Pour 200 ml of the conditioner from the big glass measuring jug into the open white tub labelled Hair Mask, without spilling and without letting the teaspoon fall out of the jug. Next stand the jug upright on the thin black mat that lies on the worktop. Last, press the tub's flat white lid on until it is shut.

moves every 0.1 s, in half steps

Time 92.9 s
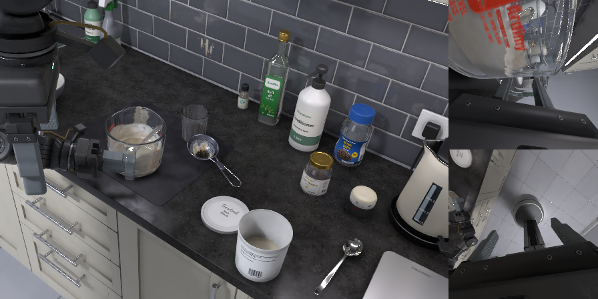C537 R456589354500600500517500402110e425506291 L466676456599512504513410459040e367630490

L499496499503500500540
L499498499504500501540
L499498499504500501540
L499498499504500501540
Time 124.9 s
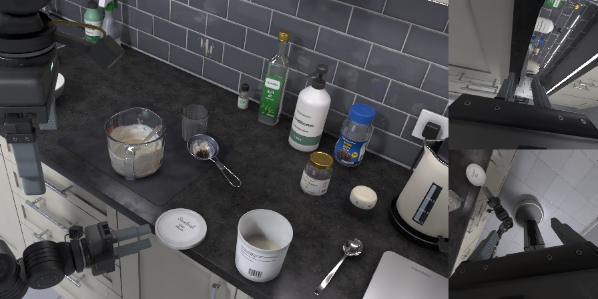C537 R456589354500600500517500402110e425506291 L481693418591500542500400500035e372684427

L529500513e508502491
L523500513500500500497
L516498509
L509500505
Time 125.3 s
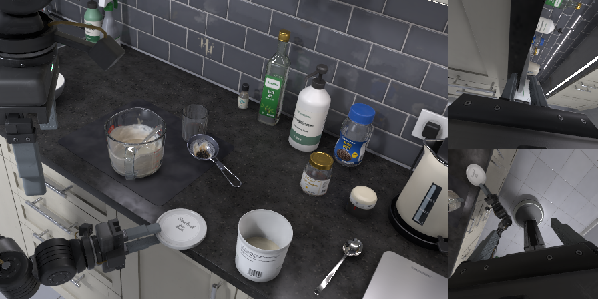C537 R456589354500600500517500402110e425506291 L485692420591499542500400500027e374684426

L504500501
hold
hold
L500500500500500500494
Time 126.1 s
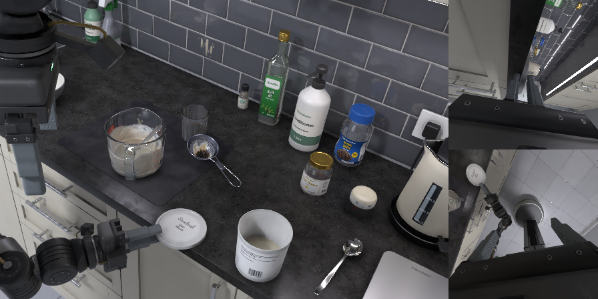C537 R456589354500600500517500402110e425506291 L485693420591500542500400500011e375684427

hold
L500500500500500500497
hold
hold
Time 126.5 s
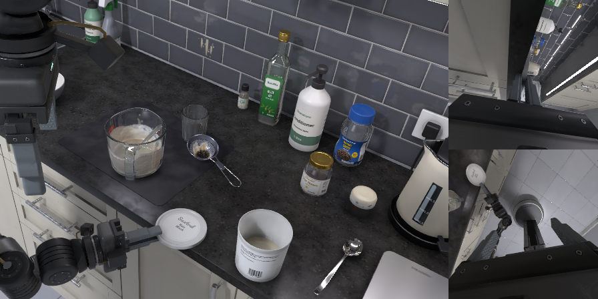C537 R456589354500600500517500402110e425506291 L485693420591500542500400500009e375684427

hold
L501474499499502501497
L504446496499506504500
L510420492499512504500
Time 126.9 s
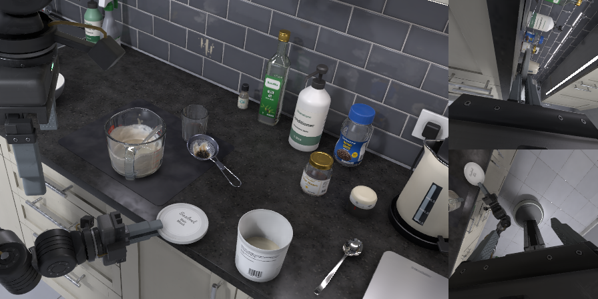C537 R456589354500600500517500402110e425506291 L486686419592502540502400500009e375683429

L514408488499516507500
L518398486499520507500
L522396482499522507500e538478548
L530404482498524509500
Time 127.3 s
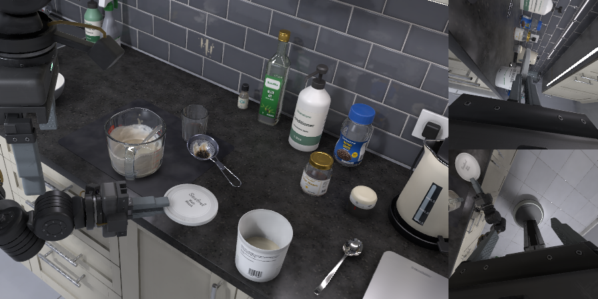C537 R456589354500600500517500402110e425506291 L490665416596507526507400501009e379680437

L540414480499524510500
L558440477499524510500
L578466474498524509500
L595490473498524509500
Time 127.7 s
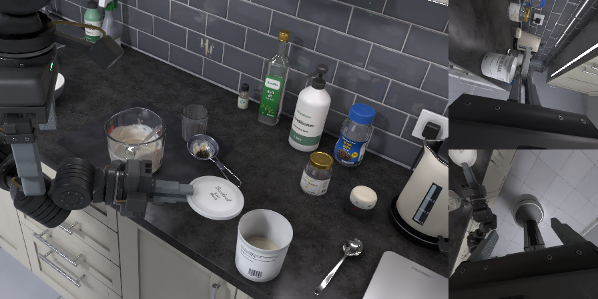C537 R456589354500600500517500402110e425506291 L503654411599514510514401500009e393672447

L602504474498524509500
L601510476499524510500
L592512476499522510500
L569510481499516507500
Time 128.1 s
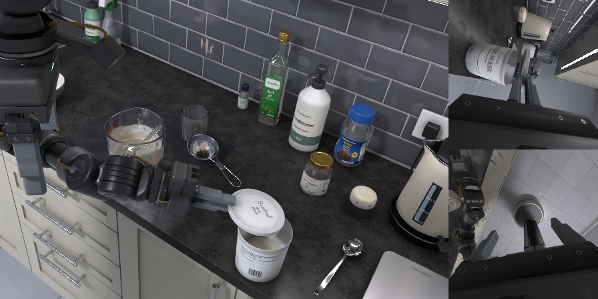C537 R456589354500600500517500402110e425506291 L523656407598520496520402498009e408660455

L546506485497512506500
L524504492
hold
hold
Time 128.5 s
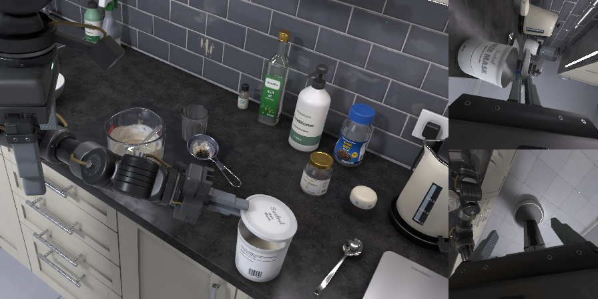C537 R456589354500600500517500402110e425506291 L528656406597521492521402498009e412658455

hold
hold
L501510499500502500500
L501520499501502499500
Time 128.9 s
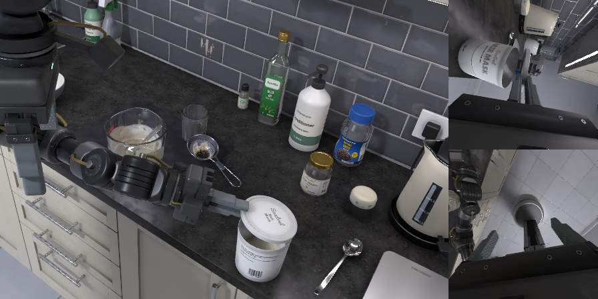C537 R456589354500600500517500402110e425506291 L528657405597521491521402498009e412658455

L501524499
L503518497499500499500
L501510499
hold
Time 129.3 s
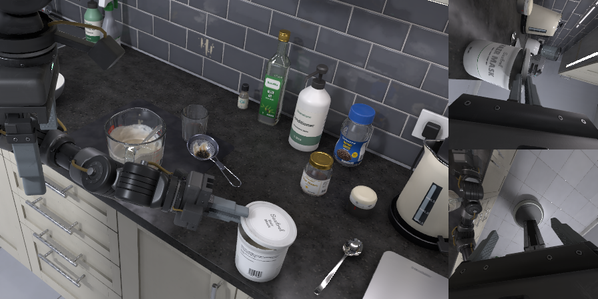C537 R456589354500600500517500402110e425506291 L528661405597521491521402498009e411659454

hold
hold
hold
L500502500
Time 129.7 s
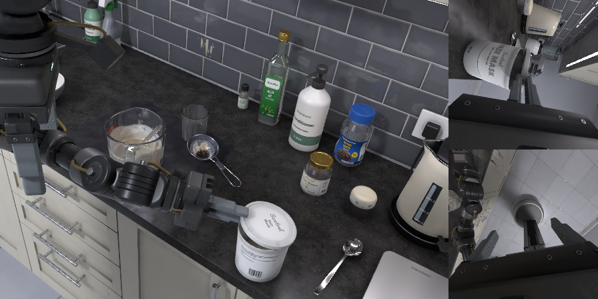C537 R456589354500600500517500402110e425506291 L528661405597521491521402498009e411659454

hold
L499504499
L499504499
L500506500
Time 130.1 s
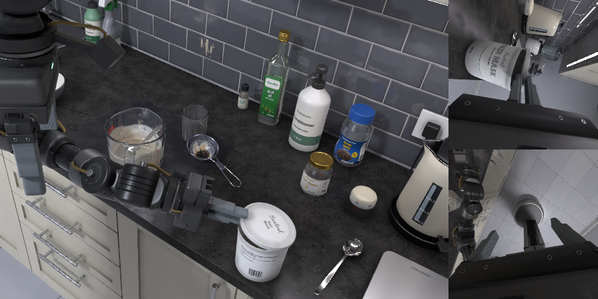C537 R456589354500600500517500402110e425506291 L528662405597521491521402498009e411660454

L500504500
L500504500
L500506500
L500500500
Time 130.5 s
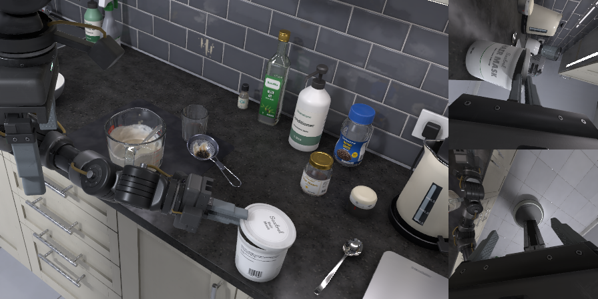C537 R456589354500600500517500402110e425506291 L528662405598520491520402498009e411660453

hold
hold
hold
hold
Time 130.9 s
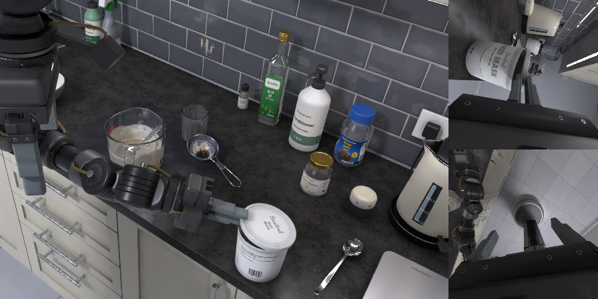C537 R456589354500600500517500402110e425506291 L528662405597520491520402498009e411660454

hold
L500498500
L500496500
L497496500
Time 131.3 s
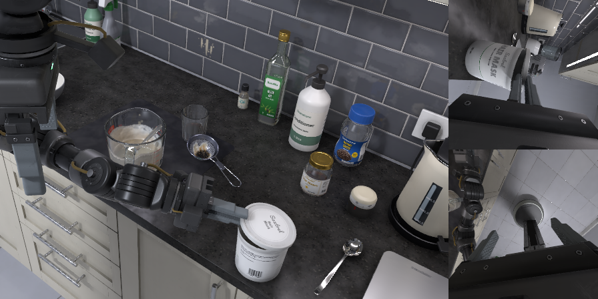C537 R456589354500600500517500402110e425506291 L528662405597521491521402498009e411660454

L493498499
L493500499
L493500499
hold
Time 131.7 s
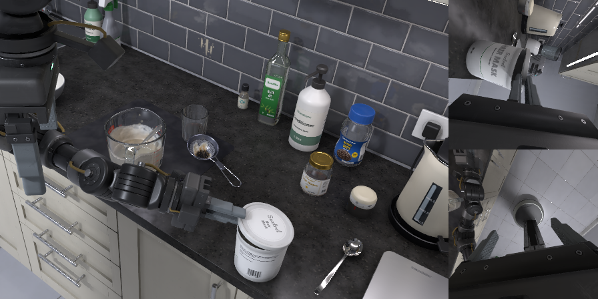C537 R456589354500600500517500402110e425506291 L527662405597521491521402498009e410660454

hold
hold
L500498500500500500506
L500494500
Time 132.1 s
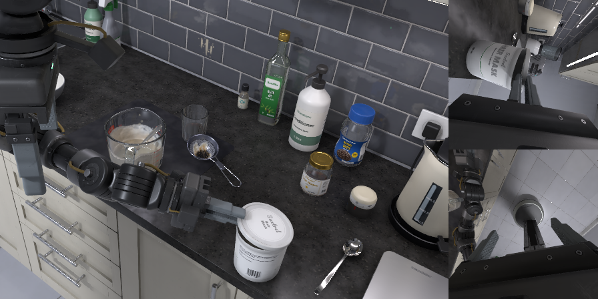C537 R456589354500600500517500402110e425506291 L527662405597521491521402498011e410660454

L494494500
L489496501
L485496502
L482496502
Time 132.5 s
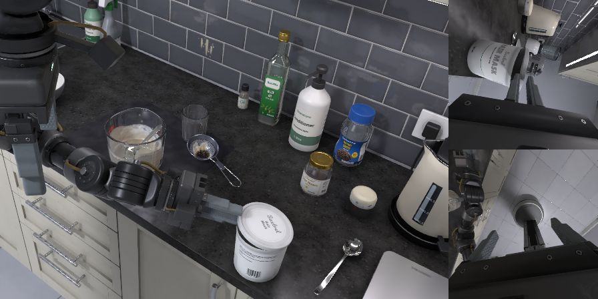C537 R456589354500600500517500402110e425506291 L524660405597521491520402498015e409660455

L476496503
L475496501
L483496501
hold
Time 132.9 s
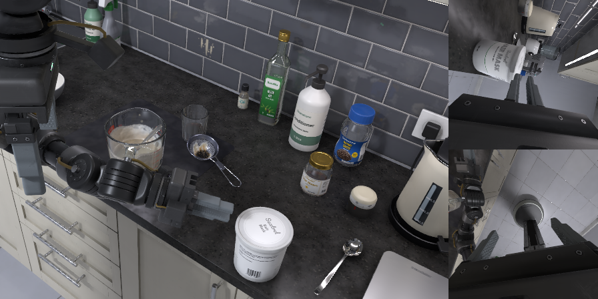C537 R456589354500600500517500402110e425506291 L520660406597521491521402498015e406660457

hold
L500500500
hold
L500494500502500507500
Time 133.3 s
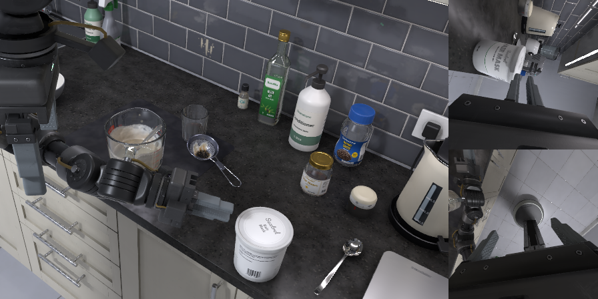C537 R456589354500600500517500402110e425506291 L520660406597521491521402498015e406660457

L499482499502502518500
L506474497503502527495
L513478498504500534500e563442514
L524488497505500537500e579438496
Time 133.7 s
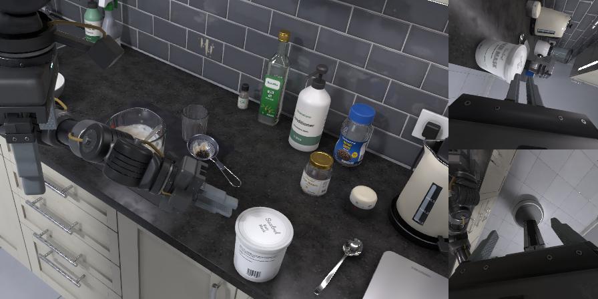C537 R456589354500600500517500402110e425506291 L522655405592539491539408496015e414653460

L537498501503498538500e591442475
L547510499505500539500e596444455
L551512498505500539500e598436446
L549514496505500539500e591432445
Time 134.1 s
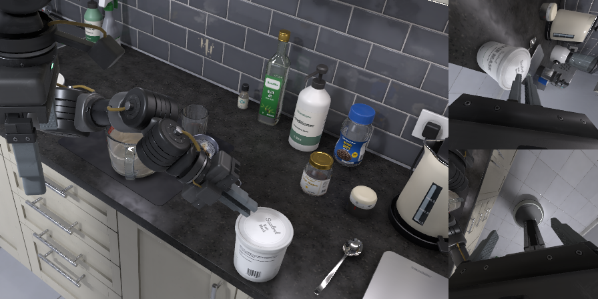C537 R456589354500600500517500402110e425506291 L532657405578562493562421494009e432641453

L545516495505500537497
L535516494504500531500
L525518496502500521497
L514518499502500513500
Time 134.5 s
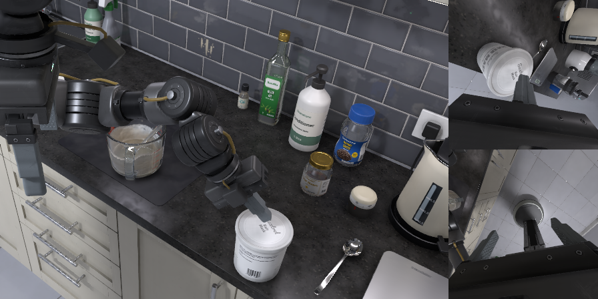C537 R456589354500600500517500402110e425506291 L539661404565576494575435493000e445630443

L504516501
L500508500
hold
L500500500
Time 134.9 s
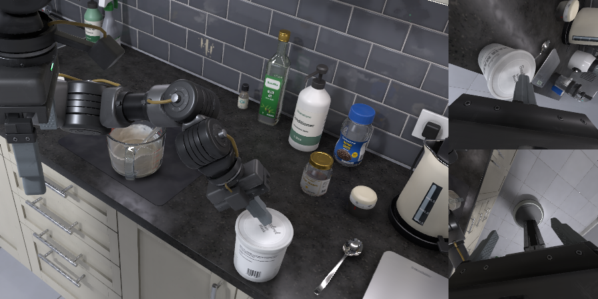C537 R456589354500600500517500402110e425506291 L539662405564577494576436493000e446629442

L500500500
hold
hold
L500504500
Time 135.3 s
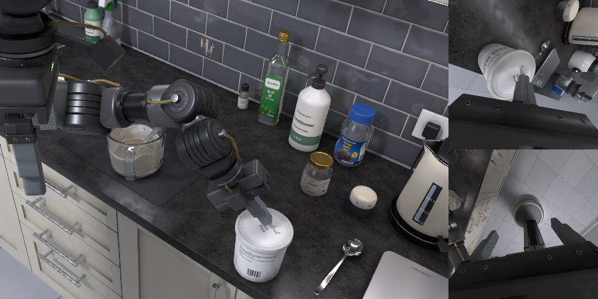C537 R456589354500600500517500402110e425506291 L539662405564576494576436492000e446630442

L500508500
L500512500
L500512500
L500512500
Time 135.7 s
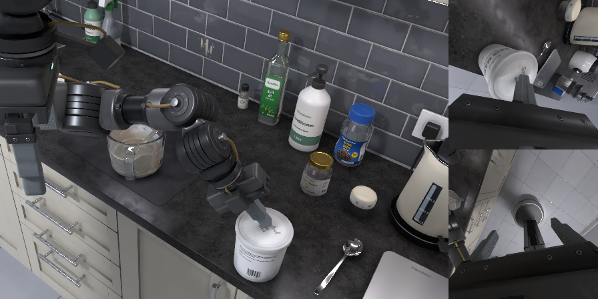C537 R456589354500600500517500402110e425506291 L539664405564576494576435493000e445631442

L497514500
L497518500
L499522501
L500526500
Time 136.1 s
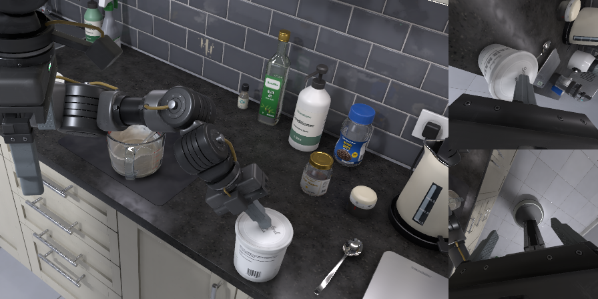C537 R456589354500600500517500402110e425506291 L539665405565575494575434493000e444631442

L500530500
L500534500
L500538500
L499542501
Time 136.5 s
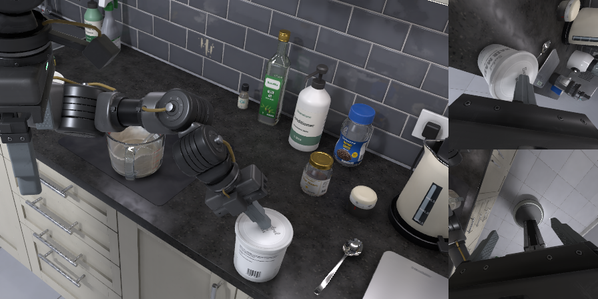C537 R455589354500600500517500402110e425506291 L539665405567574494574433493000e444632443

L499546501
L500550500
L500554500
L506506503499500501500
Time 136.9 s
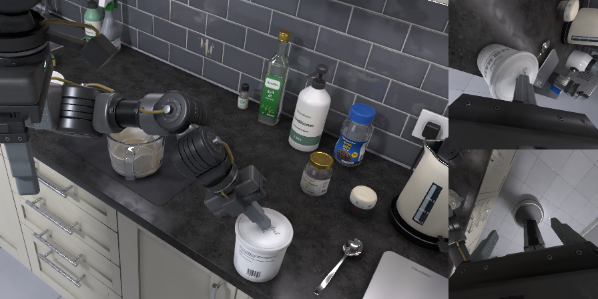C537 R455589354500600500517500402110e425506291 L539665405568573494573432493000e443633443

hold
L509508502500500503500
hold
hold
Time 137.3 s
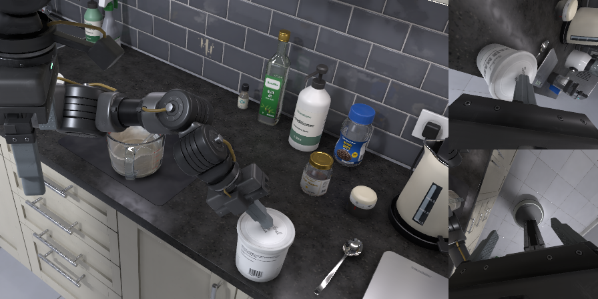C537 R456589354500600500517500402110e425506291 L540665405568573494573432493000e443633444

hold
L497490500
L492468500500500503540
L483444501501500501540
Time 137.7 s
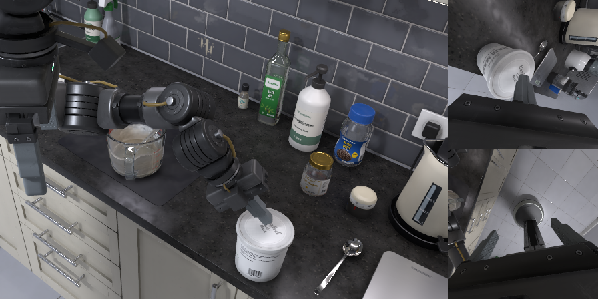C537 R456589354500600500517500402110e425506291 L539661405567574494574433493000e444631444

R499500499 L470432503500500500540
L459430503500500500540e509458517
L455438505500500500540e506442532
L463454505500500503534e504446531
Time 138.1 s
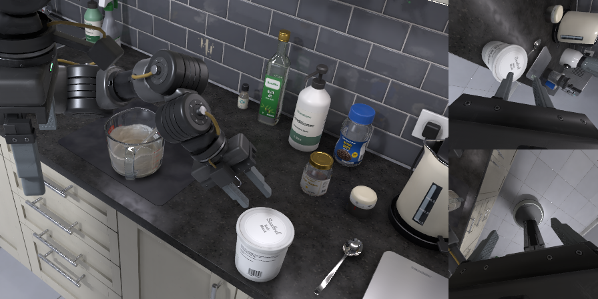C537 R456589354500600500517500402110e425506291 L531648406568573494573432493048e445623447

L475472504500500503500e503456524
L487486502e502474513
Le500488506
hold
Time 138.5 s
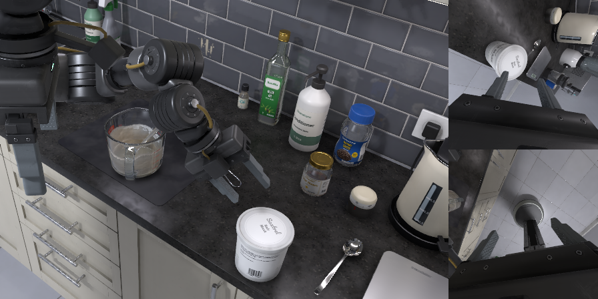C537 R456589354500600500517500402110e425506291 L529645406567574494574433493060e446618451

hold
hold
hold
hold
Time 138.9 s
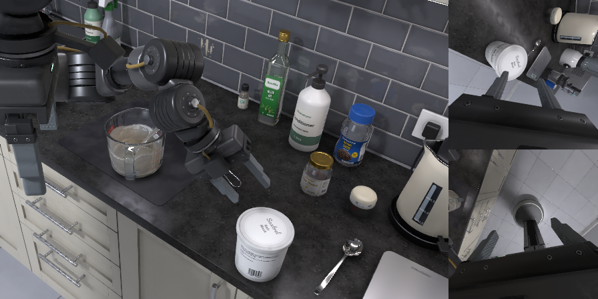C537 R456589354500600500517500402110e425506291 L529645406567574494574433493060e446617451

hold
hold
hold
hold
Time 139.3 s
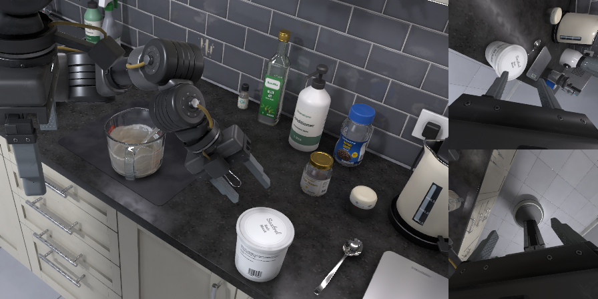C537 R456589354500600500517500402110e425506291 L529645406567574494574433493060e446617451

hold
hold
hold
hold
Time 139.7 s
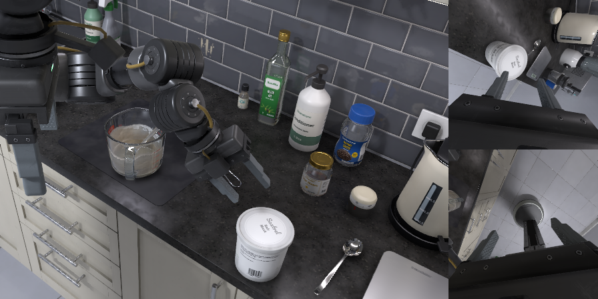C537 R456589354500600500517500402110e425506291 L529645406567574494574433493060e446617451

hold
hold
hold
hold
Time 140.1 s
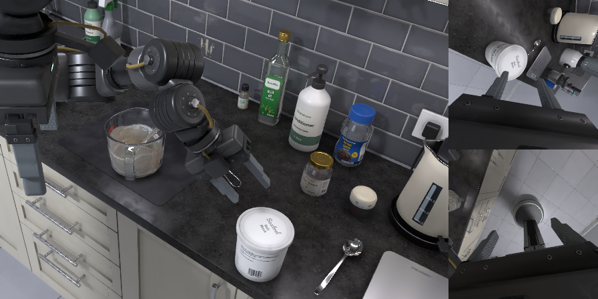C537 R456589354500600500517500402110e425506291 L529645406567574494574433493060e446617451

done
